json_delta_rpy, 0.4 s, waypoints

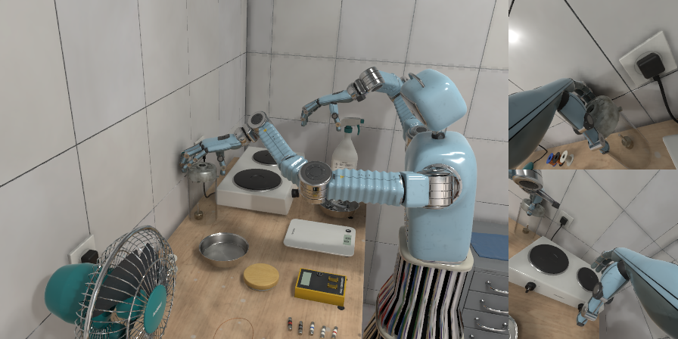R 430 -240 283, 0 0 -100, 98 -18 0, 108, tips 16 23 126, 25 155 127, 7 155 127, -11 156 122, -28 156 103. L 775 80 191, 13 6 -99, -93 -33 -15, 108, tips 16 -26 127, 25 -151 127, 6 -152 127, -12 -152 123, -27 -153 105. Camera 301 1307 777, 22 -89 -41, -97 -25 3

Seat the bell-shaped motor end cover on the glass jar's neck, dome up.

{"right": {"position": {"x": 0.0, "y": 0.2, "z": 0.0}}, "left": {"position": {"x": -18.4, "y": 3.3, "z": 38.6}, "thumb": {"thumb_x": 0.0, "thumb_y": -0.3, "thumb_z": -0.3}, "index": {"index_x": 0.0, "index_y": 0.0, "index_z": 1.0}, "middle": {"middle_x": -0.1, "middle_y": -0.5, "middle_z": -0.1}, "ring": {"ring_x": 0.1, "ring_y": 0.0, "ring_z": 0.1}, "little": {"little_x": 0.3, "little_y": -0.5, "little_z": -0.5}}}
